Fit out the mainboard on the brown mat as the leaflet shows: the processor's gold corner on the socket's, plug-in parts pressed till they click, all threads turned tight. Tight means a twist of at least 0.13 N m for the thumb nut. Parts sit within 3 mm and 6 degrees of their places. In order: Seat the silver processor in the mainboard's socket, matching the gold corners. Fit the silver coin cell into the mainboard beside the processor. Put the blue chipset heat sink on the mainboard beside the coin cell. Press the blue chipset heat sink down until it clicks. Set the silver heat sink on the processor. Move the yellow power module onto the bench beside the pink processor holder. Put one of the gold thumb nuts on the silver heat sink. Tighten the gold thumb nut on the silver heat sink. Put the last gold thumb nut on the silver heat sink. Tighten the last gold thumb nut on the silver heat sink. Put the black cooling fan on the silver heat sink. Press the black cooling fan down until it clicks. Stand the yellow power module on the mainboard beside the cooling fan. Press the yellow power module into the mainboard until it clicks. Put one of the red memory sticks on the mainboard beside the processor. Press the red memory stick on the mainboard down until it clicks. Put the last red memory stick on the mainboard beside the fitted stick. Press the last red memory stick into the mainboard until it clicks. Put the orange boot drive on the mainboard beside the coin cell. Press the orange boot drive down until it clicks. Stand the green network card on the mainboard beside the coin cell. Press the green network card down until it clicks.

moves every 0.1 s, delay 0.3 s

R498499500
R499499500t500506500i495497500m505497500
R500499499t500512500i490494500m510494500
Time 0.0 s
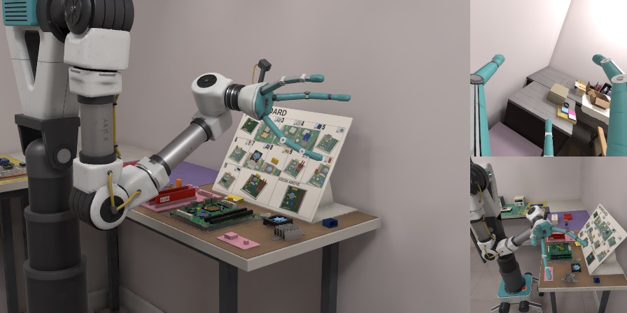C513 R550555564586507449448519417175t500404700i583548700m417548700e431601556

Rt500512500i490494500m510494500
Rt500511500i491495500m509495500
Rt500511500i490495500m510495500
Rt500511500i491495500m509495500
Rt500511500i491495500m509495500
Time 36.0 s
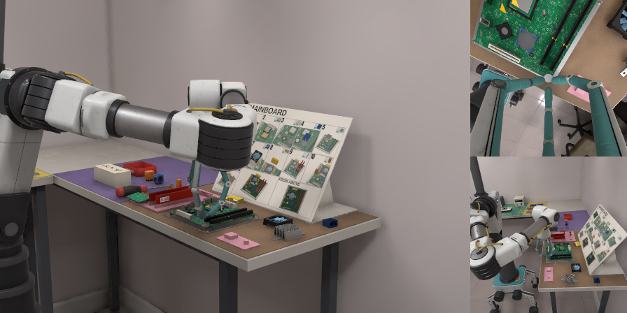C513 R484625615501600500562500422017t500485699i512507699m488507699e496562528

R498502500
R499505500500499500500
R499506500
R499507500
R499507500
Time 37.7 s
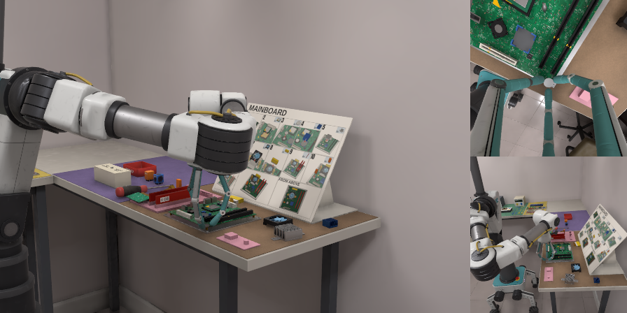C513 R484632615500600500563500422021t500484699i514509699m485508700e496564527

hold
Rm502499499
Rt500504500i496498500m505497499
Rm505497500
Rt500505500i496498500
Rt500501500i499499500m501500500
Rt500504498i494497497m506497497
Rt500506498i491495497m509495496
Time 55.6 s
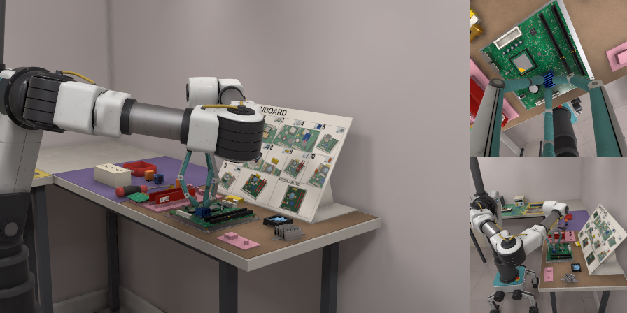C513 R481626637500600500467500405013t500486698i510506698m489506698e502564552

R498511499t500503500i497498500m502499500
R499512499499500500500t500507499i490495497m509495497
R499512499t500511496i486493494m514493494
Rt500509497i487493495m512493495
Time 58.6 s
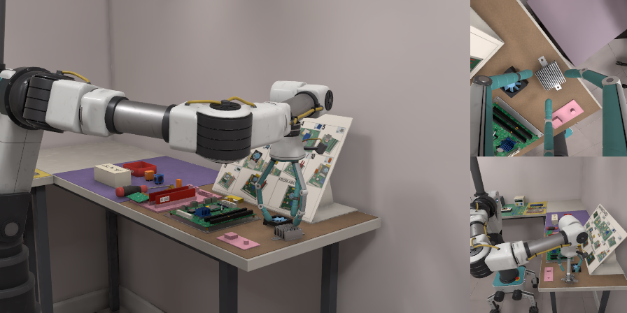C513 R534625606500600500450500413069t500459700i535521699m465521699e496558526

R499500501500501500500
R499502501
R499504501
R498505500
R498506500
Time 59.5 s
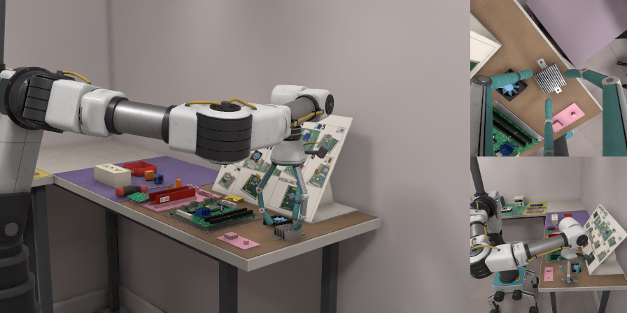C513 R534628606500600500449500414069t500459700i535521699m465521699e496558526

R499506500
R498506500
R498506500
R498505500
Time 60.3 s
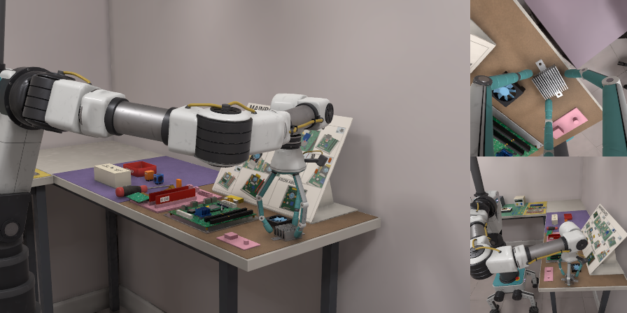C513 R534633606500600500449500414069t500459700i535521699m465521699e495560526

Rt500503500i498499500m502499500
Rt500508500i493496500m507496500
Rt500512500i490494500m510494500
Rt500502500i498499500m502499500
Rt500506498i493496498m508495498
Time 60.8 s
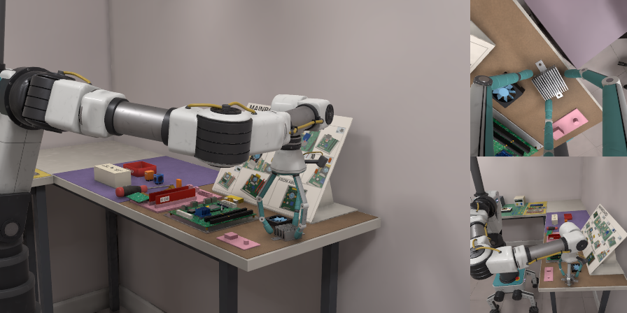C513 R534633606500600500449500414067t500461700i534520699m466520699e495560526

Rt500512496i485491495m516490495
Rt500517495i480488494m521487494
Ri483490495m520486494
Rt500515497i485491496m519485494
Rt500514497i486493497m519484494
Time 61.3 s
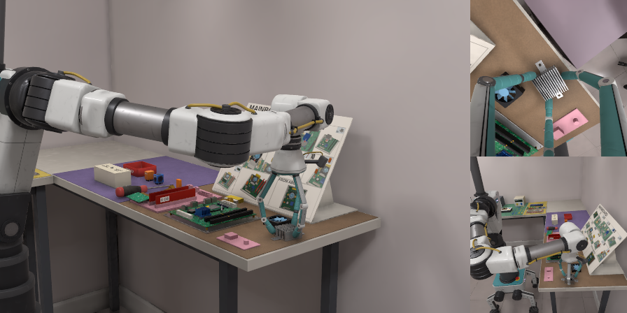C513 R534633606500600500449500414053t500467699i527516699m471518699e495560526

Rm519483494
hold
hold
R498488500
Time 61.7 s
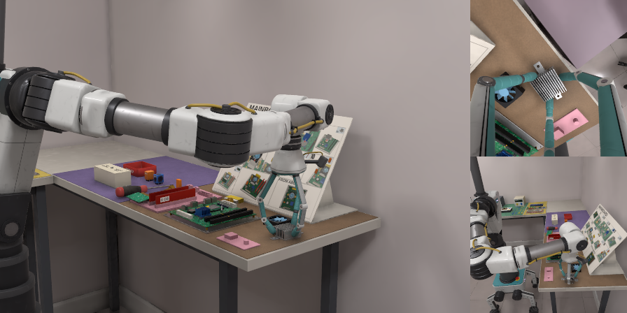C513 R534633606500600500449500414050t500469698i525514698m472519699e495560526

R497479502500498500500m519483494
R490474509500491500500
R481477517500482500500
R472483527500472500500m518482494
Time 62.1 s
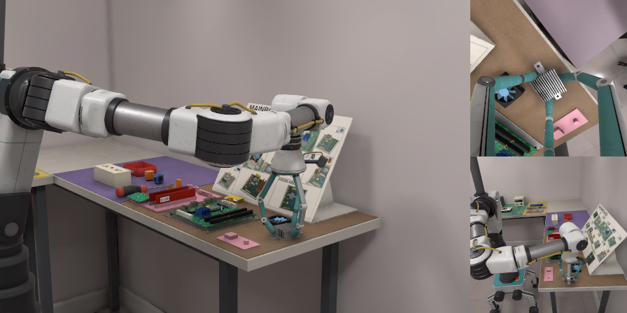C513 R534633606500600500449500414050t500468698i524515698m471518699e495560526

R466488533500465500500
R462492537500461500500
R461493537500460500500
R461494538500459500500e509500527
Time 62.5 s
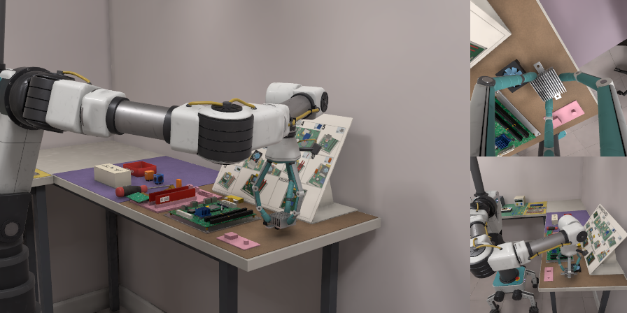C513 R530626610500600500463500407050t500468698i524515698m471517699e496559528

R461494538500459501500i489493497m518483494e509500529
R460495538500459501500
R460495538500459501500
R460495538500459500500
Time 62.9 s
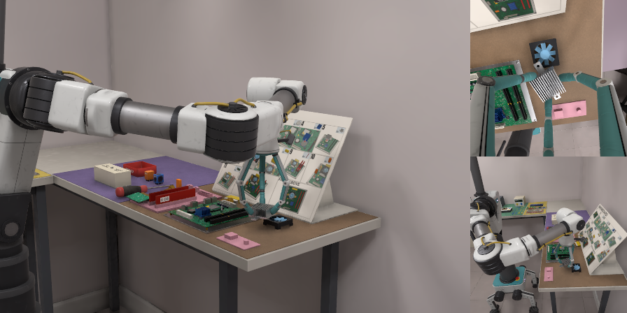C513 R518624622500600500505500400050t500468698i523515698m470517699e499560535

R460494538500459500500
R460494538501458500500
R460494538501459500500t499515497i490493497
R462495536501460500500
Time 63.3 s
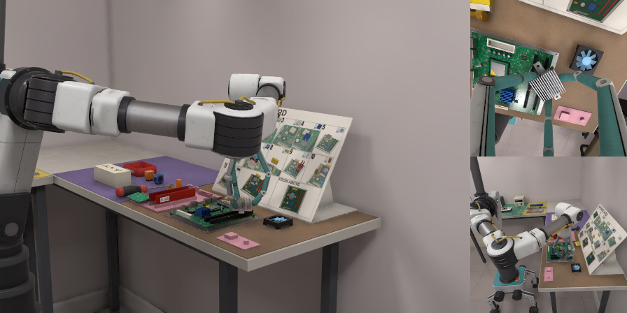C513 R506623634500600500548500413050t500468698i523515698m470517699e502560546

R465496533500463500500
R473502525500472500500t499515497i491494498m519482494
R482507516500482500500
R490508508
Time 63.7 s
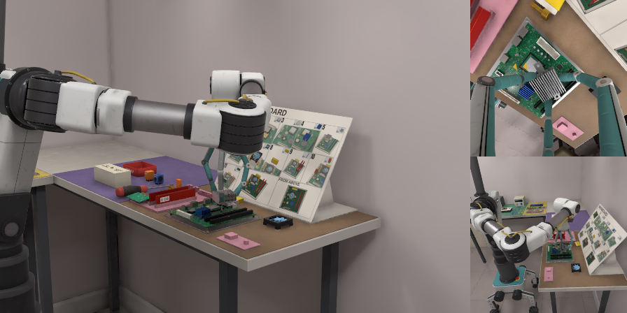C513 R494622645500600500582500442050t500468699i523514698m470516699e503561558

hold
hold
Rt499515497i492495498
hold
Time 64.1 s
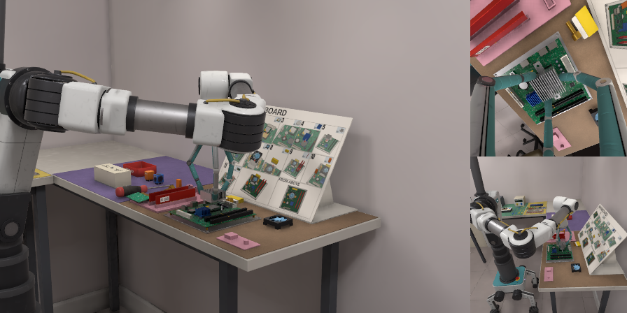C513 R487623652500600500594500465050t500467699i524514699m471516699e503562565

hold
R499500500
R499502500500499500500
R500504499t499515497m518481494
R499506499500499499500
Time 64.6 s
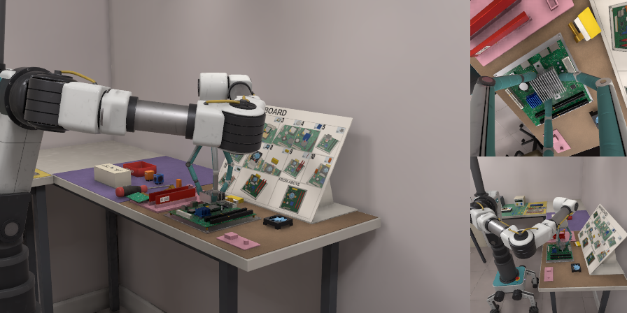C513 R487624652500600500594500466050t500467699i524514699m471516699e503562565

R499506499
R499506500
R499506500
R499506500
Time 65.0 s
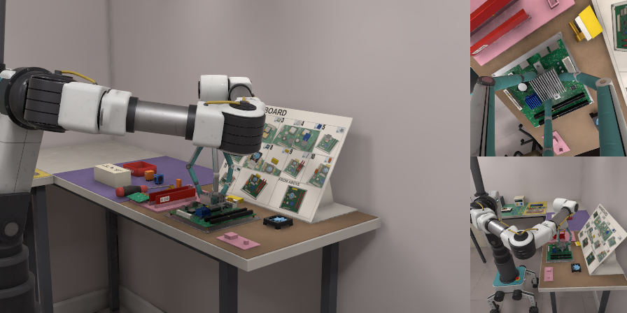C513 R487626652500600500594500466050t500467699i524514699m470516699e503563565

R499505500
hold
hold
Rt499511498i495496498m513487496
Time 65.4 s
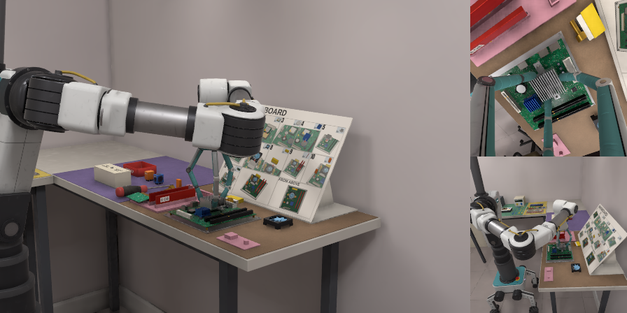C513 R487628652500600500594500467050t500467699i524514699m470516699e503564565

Rt500504499i498499499m504495499
R498501500t500499500i501500500m499500500
Rt500499500i501501500m499500500
Rt500498500i502501500m499501500
Rt500498500i502501500m498501500
Rt500495500i506503500m496502500
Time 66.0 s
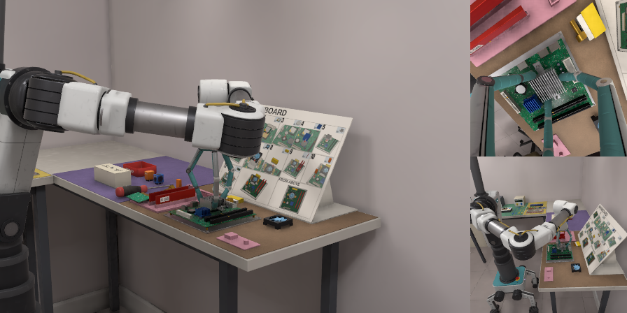C513 R487628652500600500594500466052t500466699i524515698m469517699e503564565

Ri507504501
Rt500498501i507503501m499501501
Ri504502501
hold
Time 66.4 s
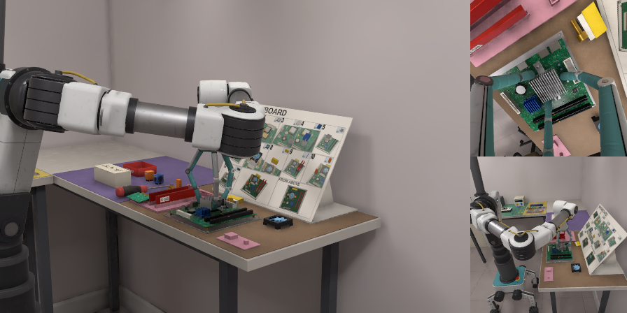C513 R487629652500600500594500466058t500463699i527516698m467518699e503564565

hold
R499488500
R499478501500502500500
R500474504499510501500
R502478507498520501500
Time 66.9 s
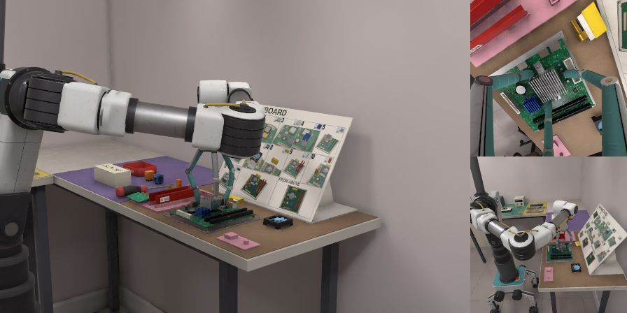C513 R487629652500600500594500466066t500461700i534519700m466519700e503564565

R503486510497530501500
R504492512497537501500
R505496513497541501500
R505498513496543501500
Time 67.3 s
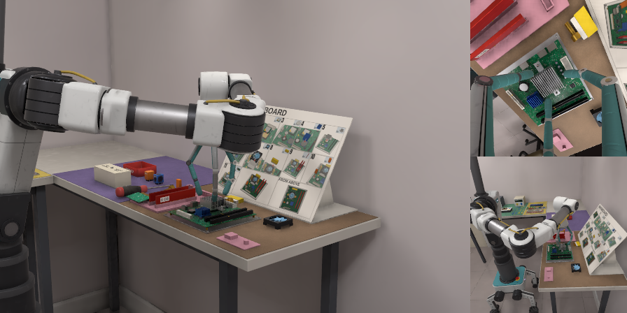C513 R487623653500600500591500459066t500461700i534520700m466519700e503562567

R505499514496543501500
R505499514495543500500
R505499514495544500500e498498517
R505498514495544499500
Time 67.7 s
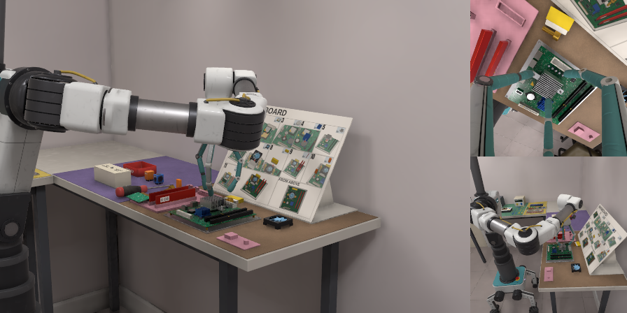C513 R489621656497600496566499425066t500461700i534520700m466519700e503562572

R505499514495544499500
R504499514494543499500e498491518
R505499513494543499500e498490517
R505499514493543498500e498490518
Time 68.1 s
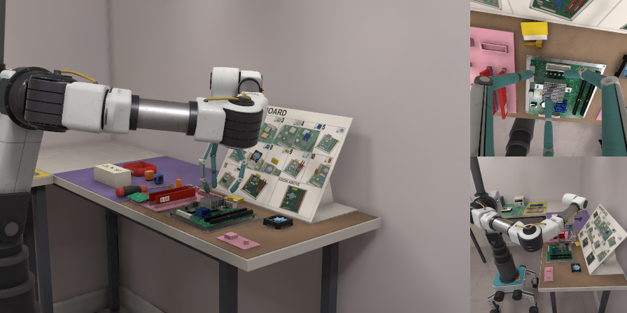C513 R491621661494600493524495403066t500461700i534520700m466519700e502562578

R505498513493543497500e497495518
R505499514493543497500
R505499514493543497500
R505499514492543497500
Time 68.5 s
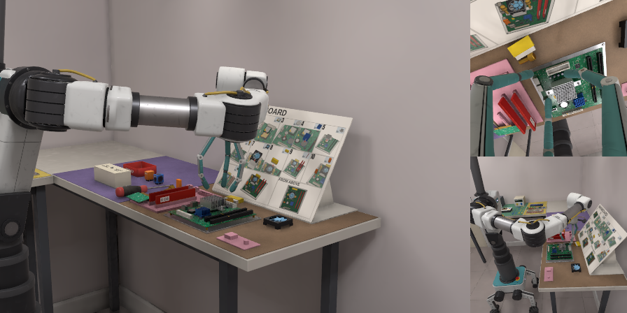C513 R493621665491599490478488403066t500461700i534520700m466519700e501559584

R505499513492543496500e495491519
R505499513492543496500e495489519
R505498513492543495500e495490519
R504499513491543495500
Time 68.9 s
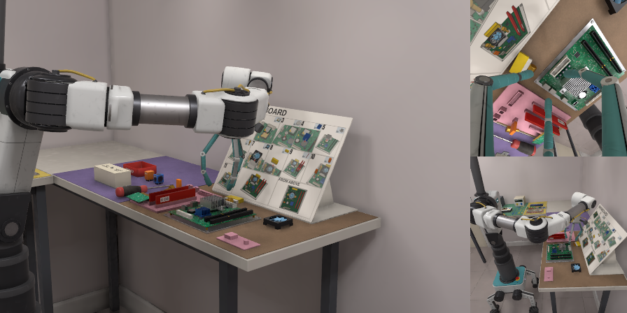C513 R494621669488598486436482425066t500461700i534520700m466519700e500559590

R505499514491543495500
R505499514490542495500
R504501513491540495500
R503505511492535495500
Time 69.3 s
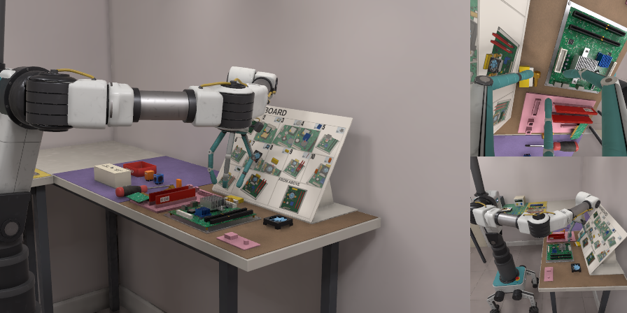C513 R496621673486598483409480464066t500461700i534520700m466519700e498556596

R502512508494525496500
R501518504
R500515501
R499509500
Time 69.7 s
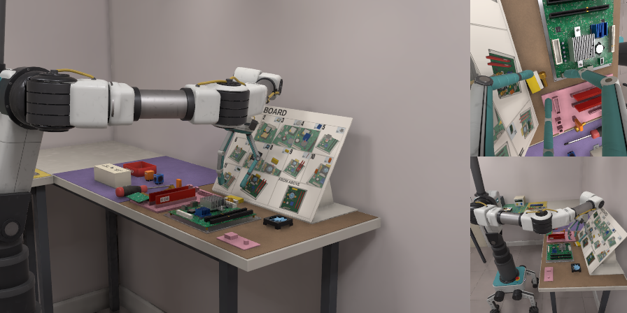C513 R498622677482597481402484509066t500461700i534520700m466519700e496555603

hold
hold
hold
hold
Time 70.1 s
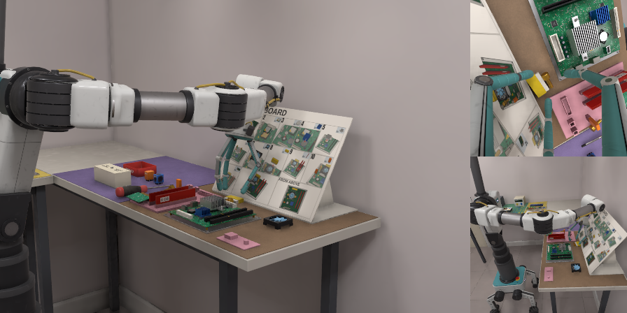C513 R498626678482596480403486521066t500461700i534520700m466519700e495557605

R498501501499500500500
R498503501
R498505502498500500500
R498506501498500501500
R498506501
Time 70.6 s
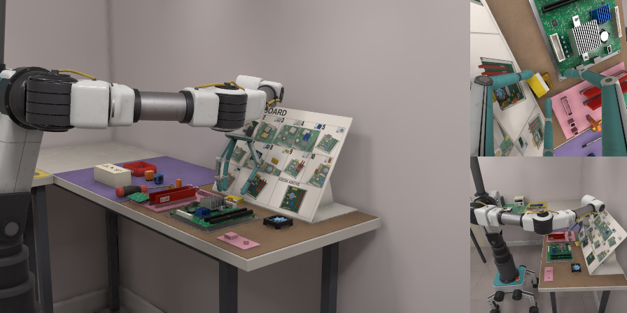C513 R498627678482596480403486521066t500461700i534520700m466519700e495558605

R498506500
R498506500
R498506500
R498506500
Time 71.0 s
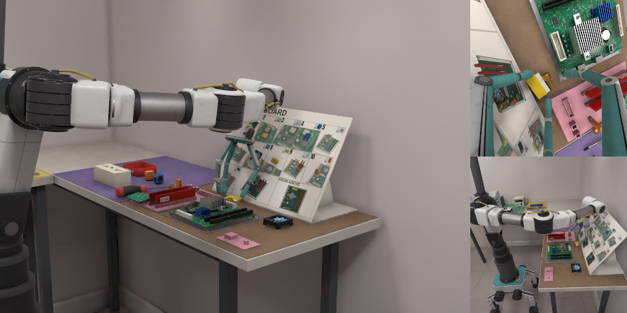C513 R498629678481596478403486521066t500461700i534520700m466519700e494559607

R499506500
R499506500
R499505500
hold
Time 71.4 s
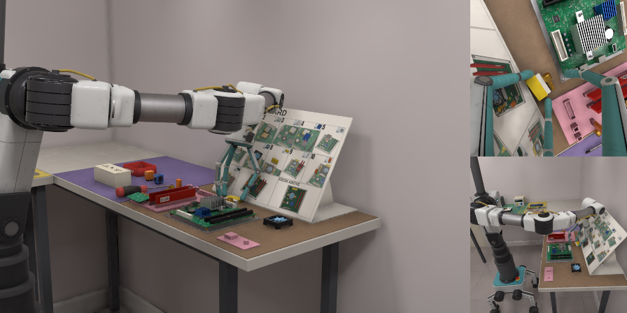C513 R498631678481596478403486521066t500461700i534520700m466519700e493560607

R498501500
hold
Rm500501500
hold
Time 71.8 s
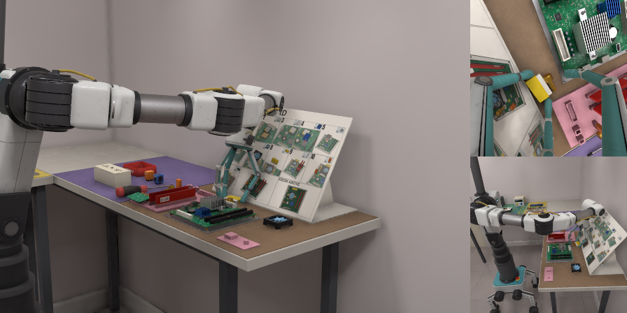C513 R498633678481596478403486521066t500461700i534520700m466519700e493561607

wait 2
Rt500503500i497499500m503499500
R499500500t500505500i496497500m505498500
Rt500505500i496497500
Ri497498499m503498499
Rt500506498i493496498m508494498
Rt500506498i492496498m509493498
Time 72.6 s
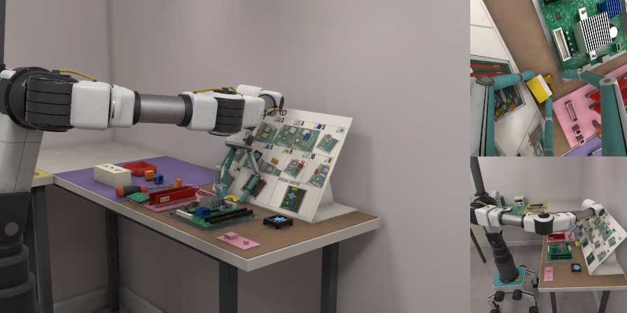C513 R498633678481596478403486521059t500464700i531518700m469519700e493561607

Rt500508498i493496499m509493498
Rm508492498
R499499500t500507499m507491498
Rm507490498
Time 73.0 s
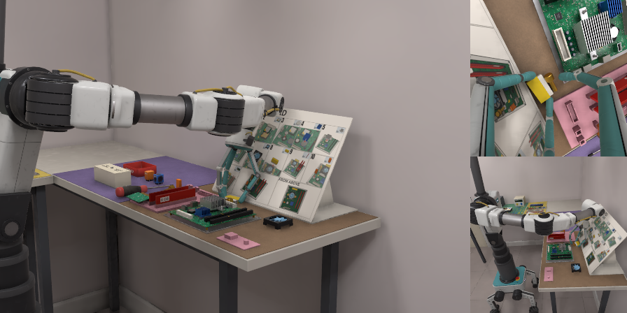C513 R498634678481596478403486521051t500466699i523513698m471519699e493561607

hold
hold
hold
hold
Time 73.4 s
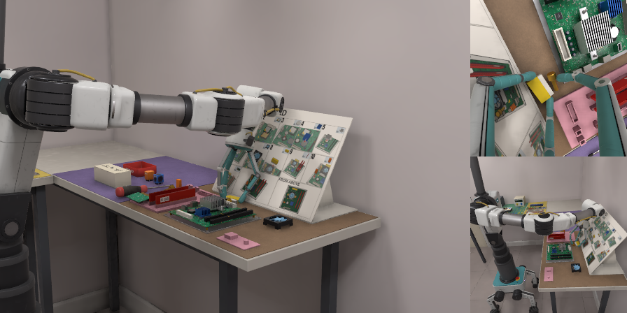C513 R498634679481596478403486521049t500466699i521512698m472520699e493561607

R500490501
R502480502m506489498
R502470502
R501466498500502499500
R502471481500508499500
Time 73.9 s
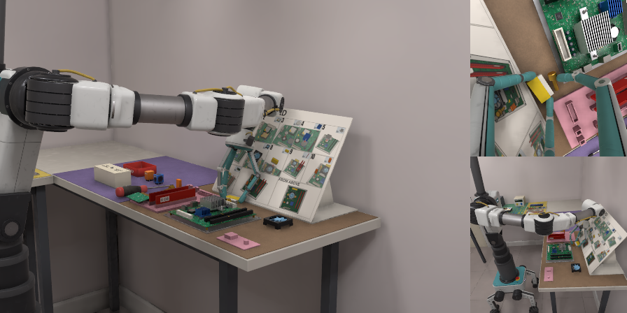C513 R498634679481596478403486521049t500466699i521512698m472519699e493561607

R504479461501516498500
R506487440501524499500
R507493426501529499500
R507496420501533500500
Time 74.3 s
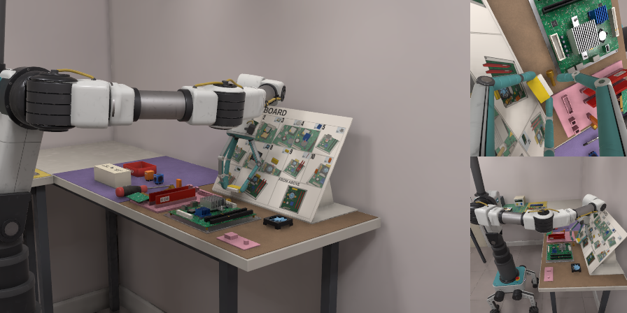C513 R499625678481596478404486524049t500466699i521512698m471518699e494556606

R506498418501534500500
R506499417500534501500
R506498417500534502500
R506499417499534503500
